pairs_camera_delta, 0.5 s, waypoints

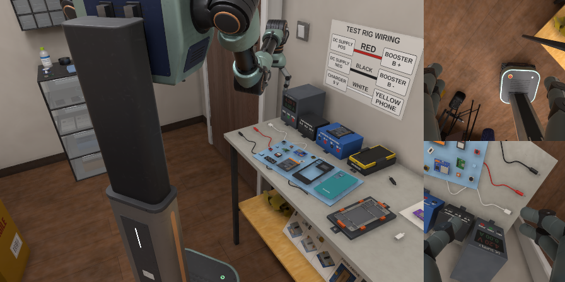R 263 -233 1307, 6 84 53, -83 -25 50, 74, tips 0 -51 146, 12 40 142, -12 40 142. L -204 -309 1488, 6 84 53, 89 19 -41, 126, tips 0 75 145, 12 -74 147, -12 -74 147. Base. Camera 775, -6 -84 -54

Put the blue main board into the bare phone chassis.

R: position x=+33 y=+76 z=-4 rotation rx=+0.6 ry=+5.4 rz=+3.5 grip=-32 thumb thumb_x=+0 thumb_y=+20 thumb_z=-16 index index_x=+0 index_y=-14 index_z=-11 middle middle_x=+0 middle_y=-14 middle_z=-11 | L: position x=+0 y=+0 z=+0 | base forward=+0 left=+0 turn_left=+0.1
